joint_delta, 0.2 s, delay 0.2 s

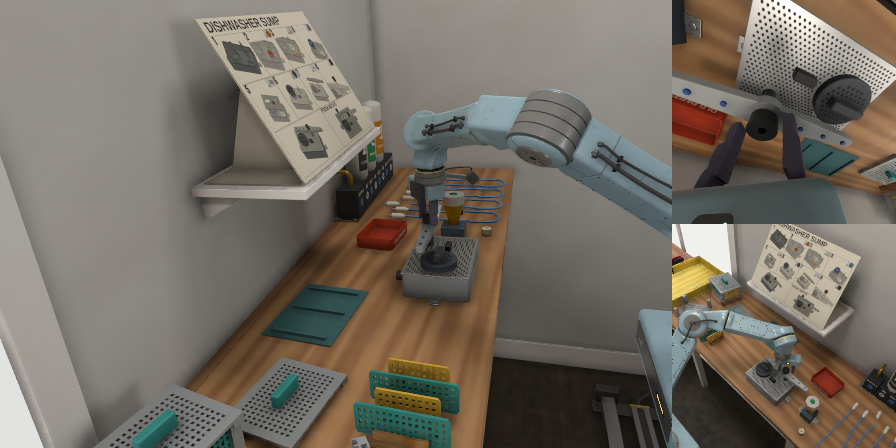R joints -22 52 -68 86 -106 -90 119, 600 -143 130, -2 -2 -100, -60 80 0, 45. Torso joints 453. Camera 408 931 572, 34 -86 -37, -94 -33 -9

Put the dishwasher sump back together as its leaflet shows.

R519470538519448547048500
